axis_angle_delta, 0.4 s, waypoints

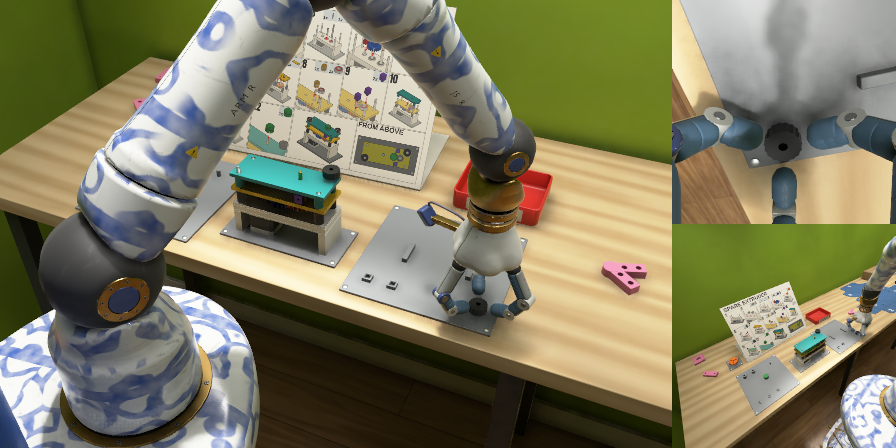R 369 -327 11, 1 0 -100, 65 -76 1, 34, tips 0 -24 132, 22 13 133, -22 13 132. Base. Camera -343 -363 694, 75 25 -62, 31 -95 -1

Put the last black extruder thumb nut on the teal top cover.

position: 0.0 0.0 -0.7; rotation: -0.82 -0.43 -0.38 0.5; gripper: 2.2; thumb: 0.0 0.4 0.0; index: -0.6 -0.4 0.0; middle: 0.6 -0.4 0.0
base: 0.0 0.0 0.0
